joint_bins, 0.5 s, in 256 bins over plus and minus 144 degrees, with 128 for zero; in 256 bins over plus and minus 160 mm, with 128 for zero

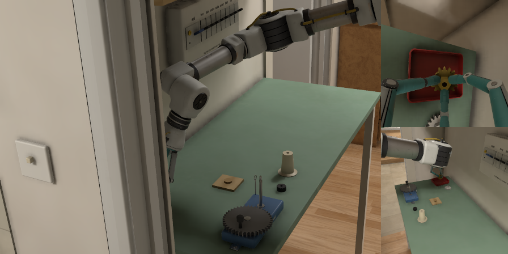R joints 73 21 -86 62 -119 56 -86, 753 -24 75, 47 11 -88, 63 -74 24, 15, tips 0 -14 198, 12 7 199, -12 7 199. Torso joints 480. Base. Camera 562 1262 844, 4 -91 -42, -100 -2 -6

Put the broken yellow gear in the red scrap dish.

127 122 129 114 133 130 118 0 128 128 128 128 128 128 128 128 128 128 128 128 128
